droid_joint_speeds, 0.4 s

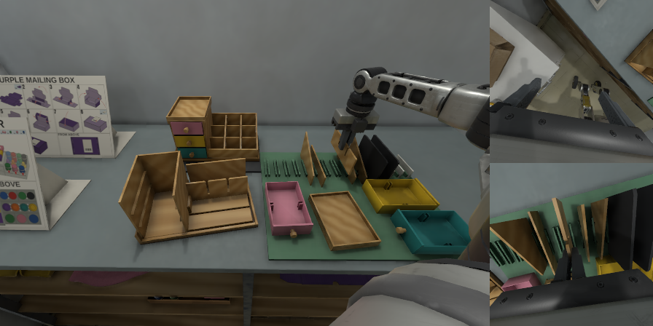R joints 78 76 -85 64 90 -83 18, 415 -585 954, 0 0 -100, -50 -87 0, 4. L joints 105 67 -80 102 102 -112 38, 401 339 1158, 0 0 -100, 0 -100 0, 110. Torso joints 461. Base. Head -30 41. Camera 113 -42 1343, 65 -37 -66, -49 -87 0

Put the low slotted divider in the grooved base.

[0.04, 0.06, 0.02, 0.16, -0.02, -0.06, 0.02, 1.00, 0.00, 0.01, 0.00, 0.00, 0.00, 0.00, 0.00, 0.00, 0.000, 0.000, 0.000, 0.000, 0.00, 0.00]
